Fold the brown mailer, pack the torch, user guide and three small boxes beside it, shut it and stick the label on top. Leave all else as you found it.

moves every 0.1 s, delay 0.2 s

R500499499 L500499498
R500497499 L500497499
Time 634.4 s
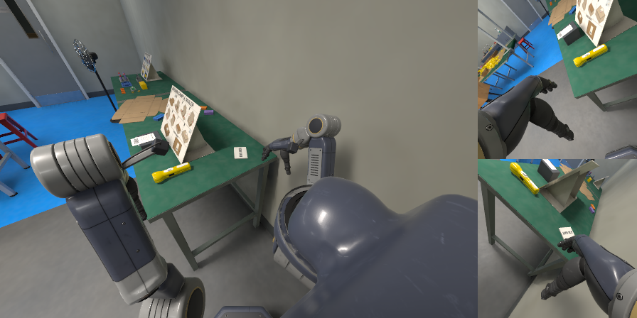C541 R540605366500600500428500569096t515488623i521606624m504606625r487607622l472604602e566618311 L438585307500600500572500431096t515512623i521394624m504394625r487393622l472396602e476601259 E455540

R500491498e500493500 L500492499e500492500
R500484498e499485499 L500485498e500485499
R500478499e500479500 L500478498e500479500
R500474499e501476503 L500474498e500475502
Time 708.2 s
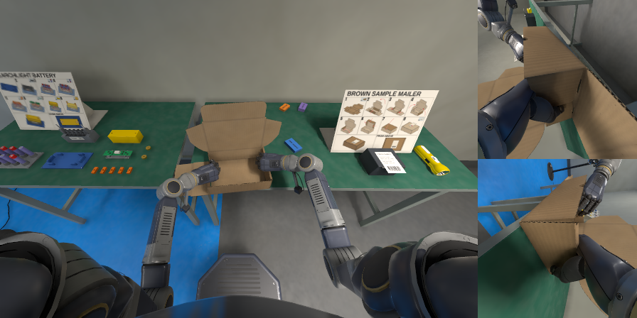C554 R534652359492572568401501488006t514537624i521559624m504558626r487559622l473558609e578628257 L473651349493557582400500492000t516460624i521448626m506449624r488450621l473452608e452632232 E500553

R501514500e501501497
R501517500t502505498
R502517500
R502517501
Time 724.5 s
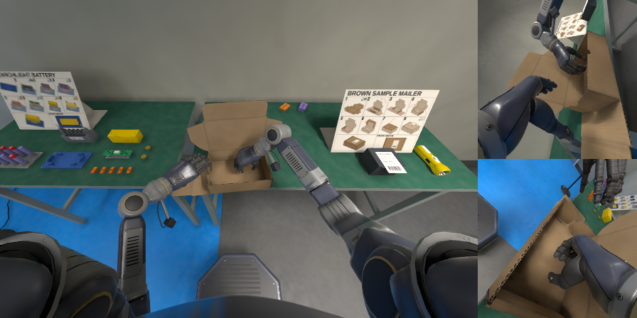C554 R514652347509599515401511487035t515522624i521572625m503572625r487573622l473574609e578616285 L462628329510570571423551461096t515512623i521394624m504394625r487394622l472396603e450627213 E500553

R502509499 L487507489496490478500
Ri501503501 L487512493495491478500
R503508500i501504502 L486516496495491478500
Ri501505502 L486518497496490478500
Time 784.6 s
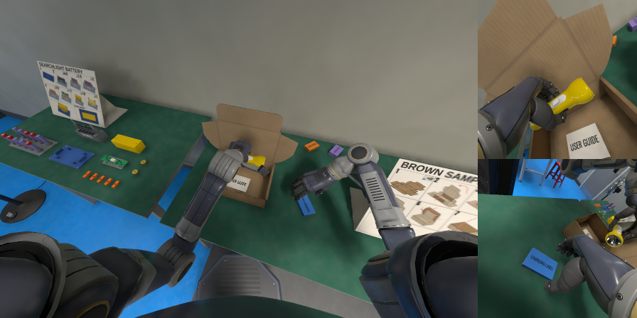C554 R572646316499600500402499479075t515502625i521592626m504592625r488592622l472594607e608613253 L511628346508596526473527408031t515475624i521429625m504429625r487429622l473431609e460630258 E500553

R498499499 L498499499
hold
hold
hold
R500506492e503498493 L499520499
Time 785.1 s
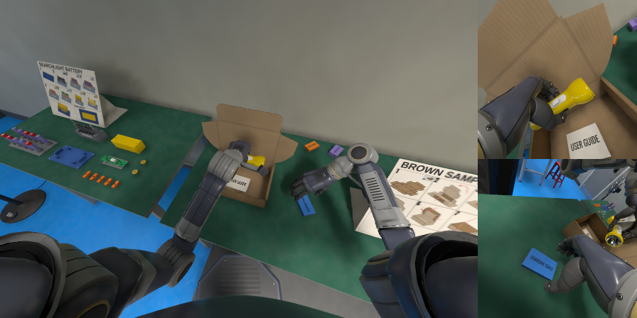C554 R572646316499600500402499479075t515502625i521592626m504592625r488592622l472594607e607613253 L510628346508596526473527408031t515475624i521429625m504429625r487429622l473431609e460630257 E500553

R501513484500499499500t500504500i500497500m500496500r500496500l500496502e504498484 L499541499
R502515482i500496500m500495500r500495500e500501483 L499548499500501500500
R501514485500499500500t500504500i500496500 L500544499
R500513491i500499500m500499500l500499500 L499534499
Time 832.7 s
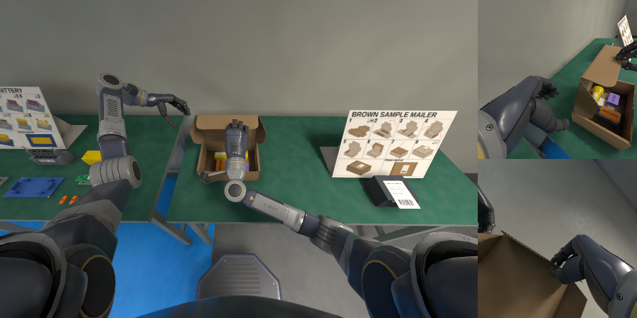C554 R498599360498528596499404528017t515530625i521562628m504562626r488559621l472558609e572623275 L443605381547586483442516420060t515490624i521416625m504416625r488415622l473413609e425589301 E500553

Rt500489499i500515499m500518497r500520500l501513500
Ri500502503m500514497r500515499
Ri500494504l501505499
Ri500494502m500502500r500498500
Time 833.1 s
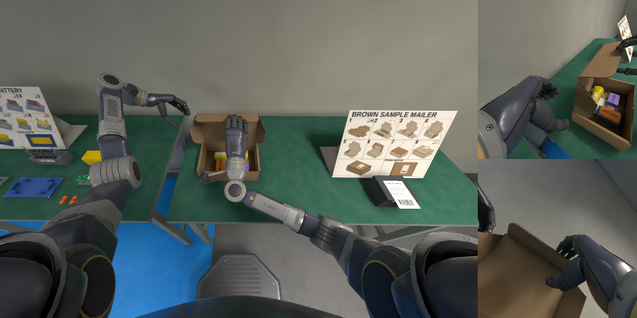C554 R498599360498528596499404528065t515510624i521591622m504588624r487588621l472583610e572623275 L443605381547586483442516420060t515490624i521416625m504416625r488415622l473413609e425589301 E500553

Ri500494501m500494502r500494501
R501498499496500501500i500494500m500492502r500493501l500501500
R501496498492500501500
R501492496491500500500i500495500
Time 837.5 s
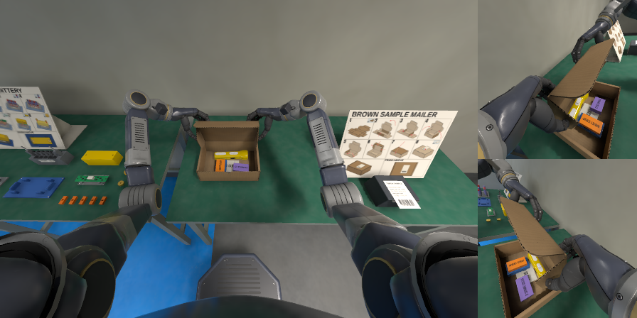C554 R519613368454587482436482575061t514509625i521585625m504585625r488585622l473587609e578611291 L466613366547587485440518422061t515491624i521415625m504416625r488415622l473413609e436612288 E500553

R503519485505505506500t501506500i500495500m500498500l500498500 L498519485505495494500i500502501
R503516487504504505500i500495500m500498500r500498500l500498500 L498516487505496495500
R502509493502502503500r500498500l500498500 L498508493
Rt501501500r500498500l500498500 Li500503500
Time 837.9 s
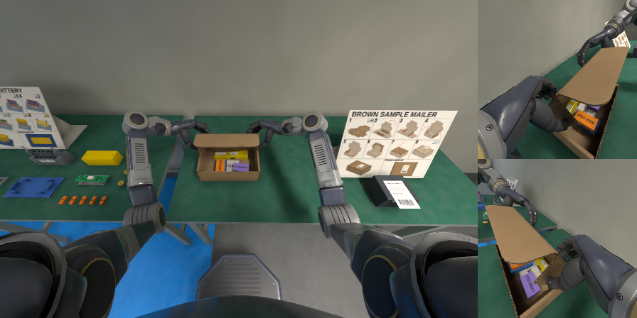C554 R520621362446584491444472578055t515513625i521584625m504583625r488579622l473581609e576621278 L466621361554584494448527419061t515491624i521414626m504416625r488415622l473413609e439621277 E500553

Rt501500500i500496500 Lt501500500
R500500499500500499500i500497500 L501500499
Rt500499500
Ri499498500 Lt500499500
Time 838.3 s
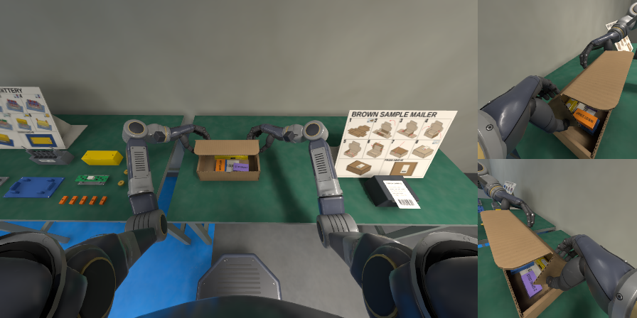C554 R520622362445583493445470578055t515513625i522583626m504582625r488577622l473579609e576621277 L465622360555584495449529419061t516491624i521415626m504416625r488415622l473413610e439621276 E500553

R503493498499501499500
R513475496498504496500 Li499502499
R516459494498508492500 Lt500499500
R504453491497513488500t501497500i500503500m500503500r500508500l500506500
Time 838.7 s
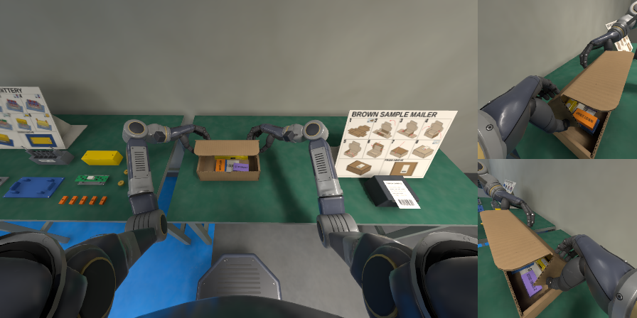C554 R522620361446584492446472579055t514512625i521582626m504581625r488577622l473579609e577620278 L465622360555584495449529419061t516491624i521415626m504416625r488415622l473413610e440621276 E500553

R486459488495516484500 Li500503500
R470473487494517483500
R460485487494517483500l500503500e486475534
R455490487495517483500e477471537
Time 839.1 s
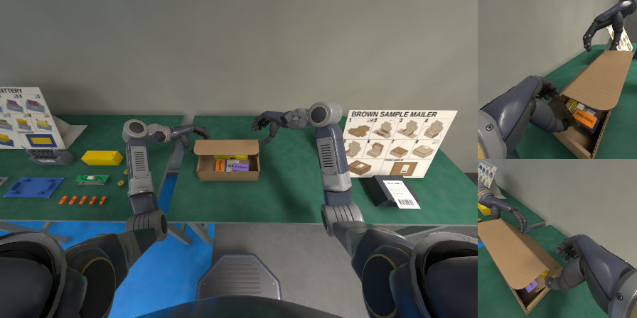C554 R521603357463593497459487590059t515510625i521584626m504584625r488584622l472584609e577613289 L465622360555584495449529419061t515491624i521415625m504416625r488415622l473413610e439621276 E500553

R454492487495518483500
R453493487495518483500 Lt500499500
R459497488495515485500 Lt500498501
R473510492497510490500 Li500503501
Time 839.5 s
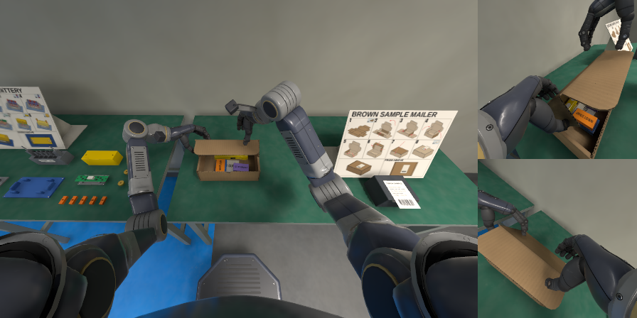C554 R500599351491599496487503599060t515509625i521584626m504584625r488585622l472587609e563599304 L465622360555584495449529419061t515491624i521415625m504416625r488415622l473413610e439621276 E500553

R487520495501506495500
R497520496508502498500
R501517496513500500500 Li500502500m500501500r500505500l500505500
R501515496515500501500t500501500 Lt501493499i500503499m500502500l500506500
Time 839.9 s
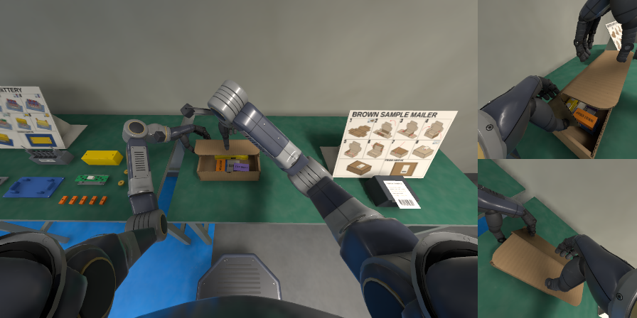C554 R493604349501600496498504600060t515509625i521584626m504584625r488585622l472587609e556598305 L466622360555584495449529419060t515490625i521415626m504416625r488415622l473413610e440621276 E500553

R501515495515500500500e515517486
R501515495515500500500 Li500503500r500502500
R501515496516500500500t499501499 L493496499t501494499i500505500m500504500r500504500l500503500
R501516496515499500500 L474490499t500504500i500499500m500499500r500497500l500499500
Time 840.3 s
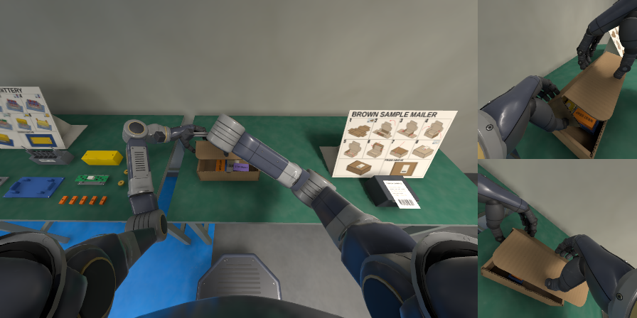C554 R493611348500598519498481598060t515509625i521584626m504584625r488585622l472587609e561606299 L465622360555584495449529419054t515486624i521418625m504417625r488420622l473419610e440621276 E500553

R501517498515500500500 L456487500t500507500i500496500m500498500r500494500l500494500
R501520500514500500500 L449489499
R501521501512500500500 L456492499t500503500i500498500m500498500
R501519503508500500500t500502501 L477496499500500500500
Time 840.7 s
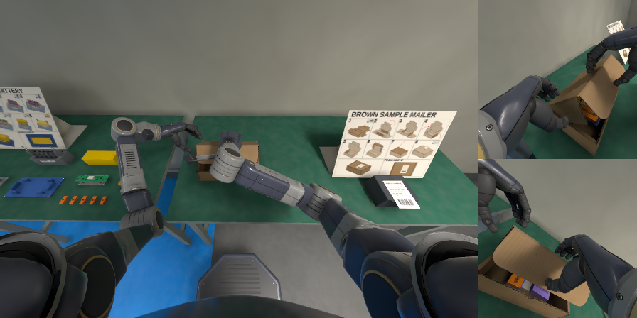C554 R493618348499591542498458591061t515508624i521584626m504584625r488585622l472587609e566614291 L449618360555584495449529419059t515490624i521416625m504417625r488416622l473414610e433617280 E500553

R502516504506500500500e507506492
R502515503506500500500t501503501e507505492
R502515501508500500500t501504501e506506490
R502516497509500500500t501505500
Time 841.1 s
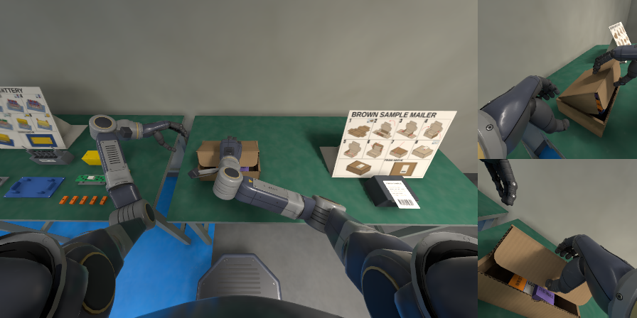C554 R493624349499586551497449586062t514507624i521584626m504584625r488585622l472587609e569617287 L443617359555583495449529419060t515491624i521416625m504416625r488415622l473413610e431616281 E500553

R502515495511501500500
R502514494512501500500
R502511495510500500500
R502506497
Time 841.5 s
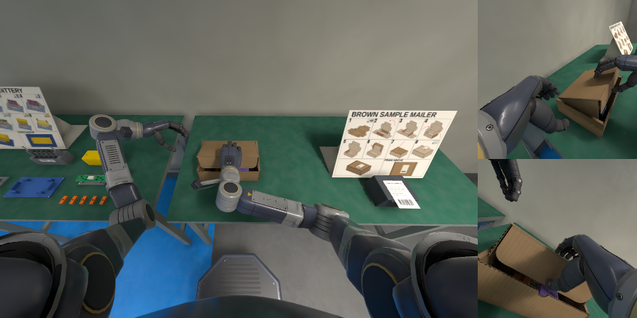C554 R493630348499578562498437578060t515510624i521585626m504585625r488585622l472587609e571621281 L443617359555583495449529419060t515491624i521416625m504416625r488415622l473413610e431616281 E500553

R502503500502500500500i500499500
Rm500499500
hold
hold
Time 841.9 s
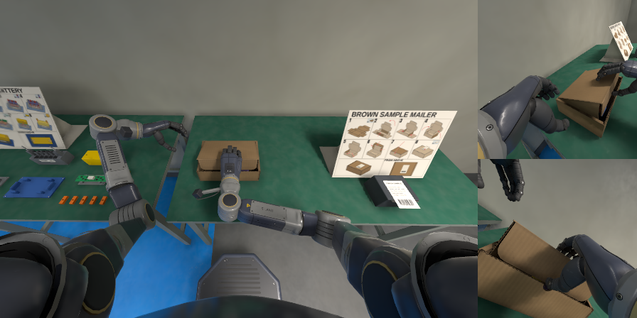C554 R493632347498573568498432573060t515510624i521585626m504585625r488585622l472587609e572621279 L443617359555583495449529419060t515491624i521416625m504416625r488415622l473413610e431616281 E500553

R502500498494501500500i500498500m500499500
R502500495489501500500t501501501
R501500493487500500500
R501501492486500500500i500497500m500497500
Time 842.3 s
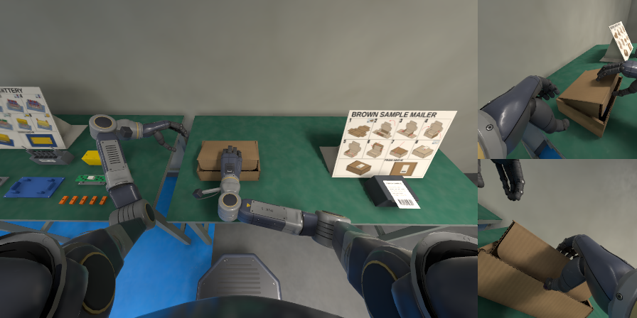C554 R493632346498577563498437577062t515509624i521586625m504586625r488585622l472587609e571622279 L443617359555583495449529419060t515491624i521416625m504416625r488415622l473413610e431616281 E500553

R501503491486500500500t500502500i500496500e496497507
R500505490487500500500t499499499m500496499
R500508491487500500500m500495499
R501510492487499500500i500496499
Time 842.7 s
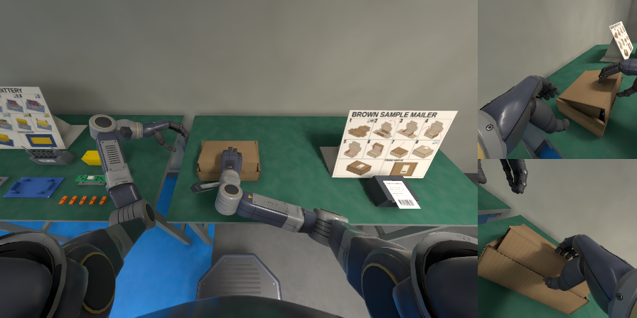C554 R493633342499588547498453588060t516511625i521585625m504586626r488585622l472587609e569621281 L443617359555583495449529419060t515491624i521416625m504416625r488415622l473413610e431616281 E500553

R501510495491500500500
R501509497495500500500i500499500
R501509498i500502500
R501507499i500503501
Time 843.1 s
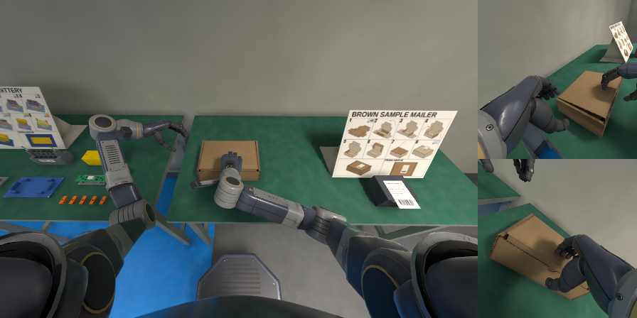C554 R493638339499595532497468595058t515509624i521581625m504584625r488585622l472587609e568621281 L443617359555583495449529419060t515491624i521416625m504416625r488415622l473413610e431616281 E500553

R501504499
R501499499
R502485499
R505471500t500505501i500496500m500495501r500496500l500496500e499492513
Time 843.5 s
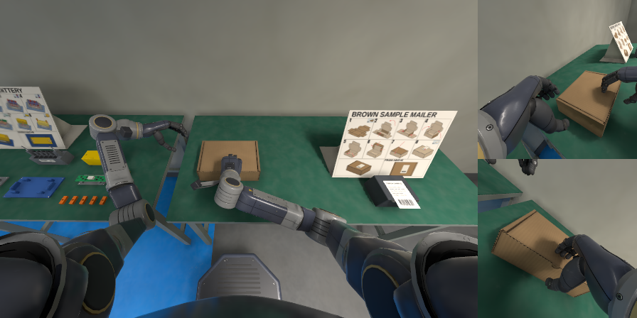C554 R493640339499595531497469595060t515510624i521584626m504584625r488585622l472587609e569621280 L443617359555583495449529419060t515491624i521416625m504416625r488415622l473413610e431616281 E500553

R518472500505500500500t500513501i500489500m500489501r500488500l500488500e511497501
R532480501511500500500t500512500i500489500m500488500r500488500
R539490501512500500500t500510500i500488500m500489500r500488500l500489500e526515459
R539495501512501500500i500494500r500495500l500496500e525514454
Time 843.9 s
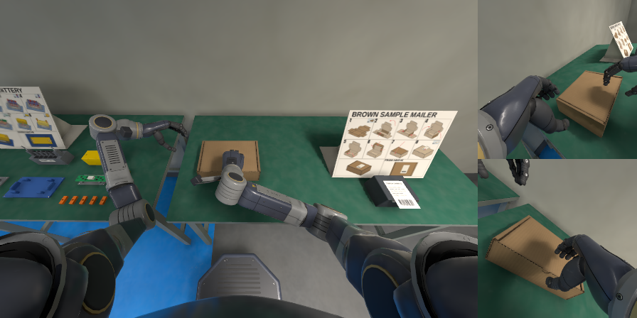C554 R499630339499593536497464593045t515517625i521578626m504575626r488578622l472579609e574621278 L443617359555583495449529419060t515491624i521416625m504416625r488415622l473413610e431616280 E500553

R538496502513501500500t500503500i500495500r500495500l500496500e534501467
R540497503514500500500t500501500e551484486
R545499503514500500500t500506498i500495499m500498499l500498500e557475490
R549501502514501500500t500502500i500499500m500500499e555471483
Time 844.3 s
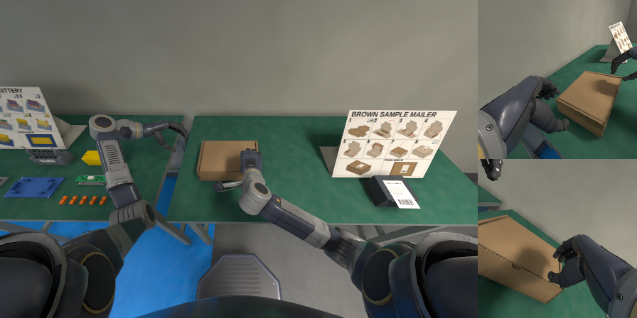C554 R515627342499584554498446584029t515524625i521569626m504567626r488569622l472571609e590622265 L443617359555583495449529419060t515491624i521416625m504416625r488415622l473413610e431616281 E500553

R548500501514501500500t500501500
R531500499509500500500m500501500
R511501499
R501500500
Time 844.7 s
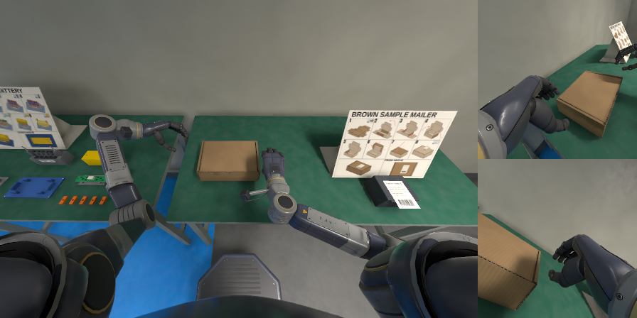C554 R534627344499571570499430571026t515526624i521567626m504567625r488568622l472570609e609610257 L443617359555583495449529419060t515491624i521416625m504416625r488415622l473413610e430616281 E500553

hold
hold
hold
hold
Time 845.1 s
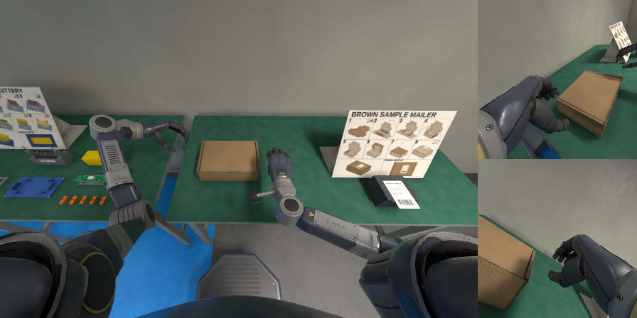C554 R535627344498571571498429571026t515526625i521567626m504567625r488568622l472570609e610610257 L443618359555583495449529419060t515491624i521416625m504416625r488415622l473413610e431616281 E500553

L500499499
R499499499
hold
hold
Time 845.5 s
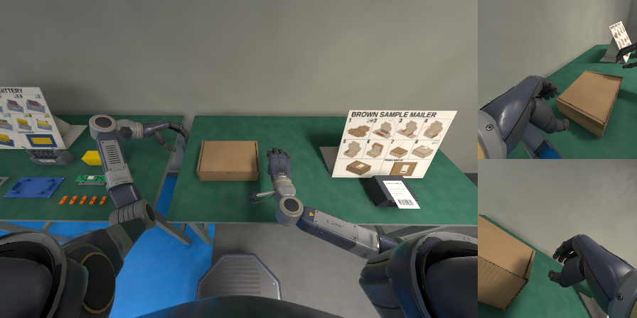C554 R535627344498571570498429571026t515526625i521567626m504567625r488568622l472570609e609610258 L443617359555583495449529419060t515491624i521416625m504416625r488415622l473413610e430616281 E500553

hold
B499499500
B497494500
B495487500
B492479500
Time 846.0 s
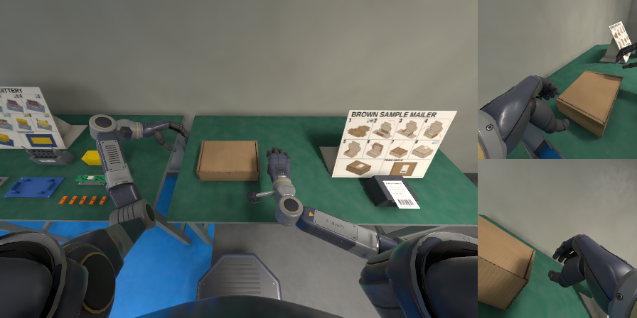C554 R535627344499571570498430571026t515526625i521567626m504567625r488568622l472570609e610610257 L443618359555583495449529419060t515491624i521416625m504416625r488415622l473413610e431616280 E500553

B488473500
B485466500
B482460500
B480454501
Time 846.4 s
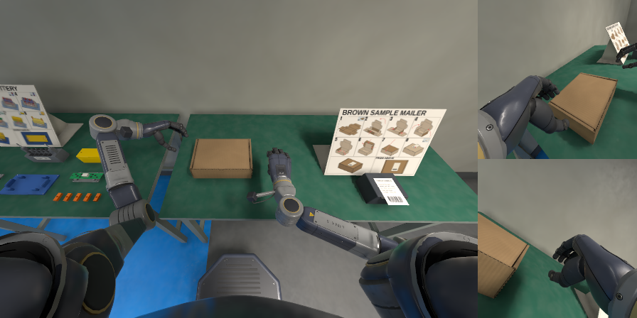C554 R536627344499571571498429571026t515526625i521567626m504567625r488568622l472570609e608610258 L443617359555583495449529419060t515491624i521416625m504416625r488415622l473413610e429616281 E500553

B478450501
B476446500
B474442500
B473439501
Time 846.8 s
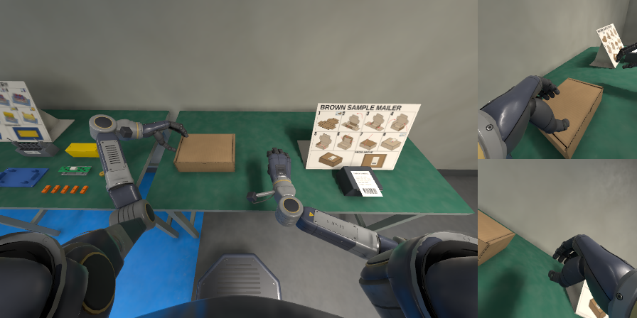C554 R535627344499571570498430571026t515526625i521567626m504567625r488568622l472570609e610610257 L443617359555583495449529419060t515491624i521416625m504416625r488415622l473413610e431616280 E500553

B473437501
B472435500
B472435500
R501500499 B472436501
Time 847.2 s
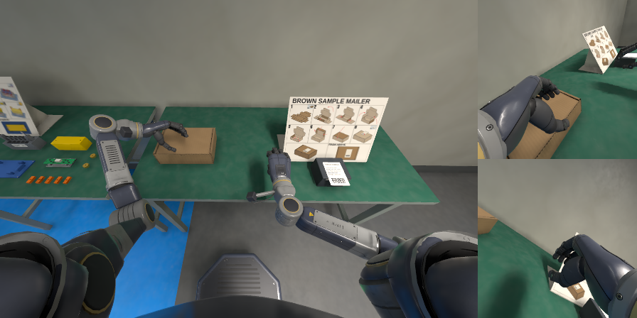C554 R535627344498571571498429571026t515526625i521567626m504567625r488568622l472570609e610610258 L443617359555583495449529419060t515491624i521416625m504416625r488415622l473413610e431616281 E500553

B472437501
B473439500
B475442500
B476445500
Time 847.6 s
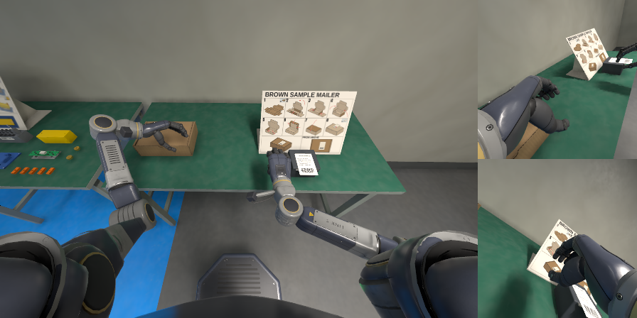C554 R535627344498571571499429571026t515526625i521567626m504567625r488568622l472570609e609610258 L443617359555584495449529419060t515491624i521416625m504416625r488415622l473413610e430616281 E500553

B478450501
B480455501
B483460500
B485466500
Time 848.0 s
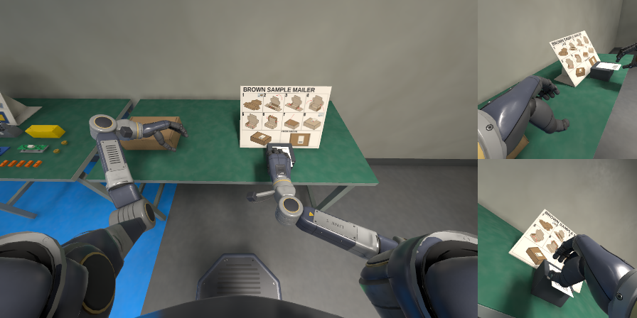C554 R535627344498571571499429571026t515526625i521567626m504567625r488568622l472570609e609610258 L443617360555584495449529419060t515491624i521416625m504416625r488415622l473413610e430616281 E500553

B488473500
B491480500
B494487500
hold
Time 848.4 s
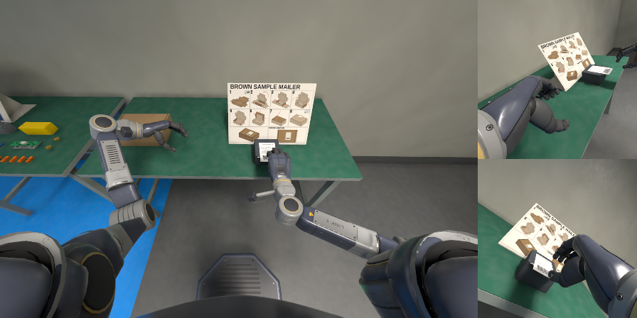C554 R535627344498571571499429571026t515526625i521567626m504567625r488568622l472570609e608610258 L443617360555584495449529419060t515491624i521416625m504416625r488415622l473413610e429616281 E500553

hold
hold
hold
hold
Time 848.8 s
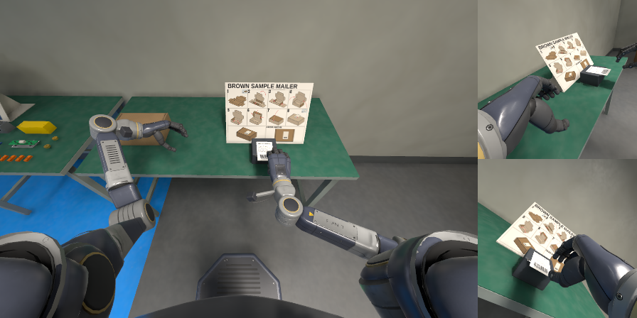C554 R535627344498571570498430571026t515526625i521567626m504567625r488568622l472570609e610610257 L443618359555583495449529419060t515491624i521416625m504416625r488415622l473413610e431616281 E500553

hold
hold
hold
hold
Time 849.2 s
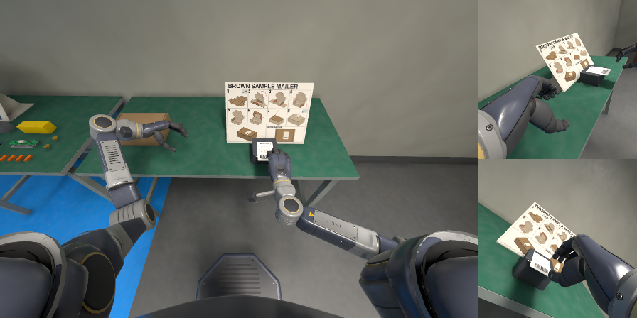C554 R535627344498571571499429571026t515526625i521567626m504567625r488568622l472570609e609610258 L443617359555584495449529419060t515491624i521416625m504416625r488415622l473413610e430616281 E500553

R500513504507501500500
R501527509515501500500t500503500i500497500m500497501r500497500l500497500
R500532511518501500500t500505499i500497499m500500501
R499528512516500500500t500503500i500497500m500498500
